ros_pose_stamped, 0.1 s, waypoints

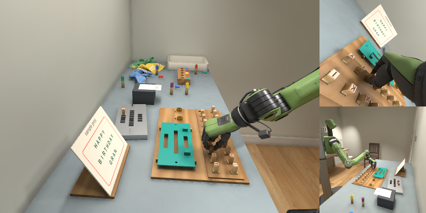R 468 -482 41, -22 -23 -95, 62 -78 4, 0, tips 15 36 124, 16 59 125, 7 44 71, -10 40 63. Base. Camera 1060 -197 482, -68 -60 -42, -67 74 3
pose: {position: {x: 0.4682, y: -0.4823, z: 0.0415}, orientation: {x: 0.933, y: 0.324, z: -0.141, w: 0.072}}
gripper: {position: 0.0003}
thumb: {thumb_x: 0.0151, thumb_y: 0.0360, thumb_z: 0.1242}
index: {index_x: 0.0157, index_y: 0.0588, index_z: 0.1249}
middle: {middle_x: 0.0066, middle_y: 0.0437, middle_z: 0.0713}
ring: {ring_x: -0.0099, ring_y: 0.0403, ring_z: 0.0630}
base: {forward: 0.0000, left: 0.0000, turn_left: 0.000}

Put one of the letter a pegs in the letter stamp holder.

pose: {position: {x: 0.4680, y: -0.4820, z: 0.1052}, orientation: {x: 0.926, y: 0.335, z: -0.128, w: 0.119}}
gripper: {position: 0.0000}
thumb: {thumb_x: 0.0160, thumb_y: 0.0507, thumb_z: 0.1194}
index: {index_x: 0.0177, index_y: 0.0460, index_z: 0.1200}
middle: {middle_x: 0.0067, middle_y: 0.0439, middle_z: 0.0665}
ring: {ring_x: -0.0099, ring_y: 0.0413, ring_z: 0.0581}
base: {forward: 0.0002, left: 0.0000, turn_left: 0.000}
